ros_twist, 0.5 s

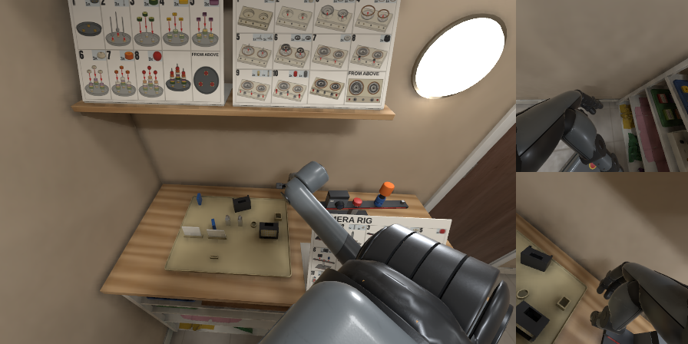R 410 -479 1087, 0 0 -100, 76 -65 0, 32, tips 17 23 123, 26 71 124, 6 72 125, -13 40 67. L 245 303 725, 26 -76 -60, -49 -64 59, 96, tips 17 13 122, 29 -106 123, 6 -107 125, -18 -107 121. Base. Head -40 42. Camera 114 -54 1655, 57 -48 -67, -64 -77 0

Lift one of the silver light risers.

right_twist: {linear: {x: 0.142, y: 0.166, z: -0.081}, angular: {x: 0.01, y: 0.00, z: -0.04}}
right_gripper: {position: 0.034}
right_thumb: {thumb_x: 0.000, thumb_y: 0.000, thumb_z: 0.000}
right_index: {index_x: 0.000, index_y: 0.000, index_z: 0.000}
right_middle: {middle_x: 0.000, middle_y: 0.000, middle_z: 0.000}
right_ring: {ring_x: 0.000, ring_y: 0.000, ring_z: 0.000}
left_twist: {linear: {x: 0.000, y: 0.000, z: 0.000}, angular: {x: 0.00, y: 0.00, z: 0.00}}
left_gripper: {position: 0.096}
left_thumb: {thumb_x: 0.000, thumb_y: 0.000, thumb_z: 0.000}
left_index: {index_x: 0.000, index_y: 0.000, index_z: 0.000}
left_middle: {middle_x: 0.000, middle_y: 0.000, middle_z: 0.000}
left_ring: {ring_x: 0.000, ring_y: 0.000, ring_z: 0.000}
cmd_vel: {linear: {x: 0.000, y: 0.000}, angular: {z: 0.000}}
head: {pan: 0.00, tilt: 0.00}
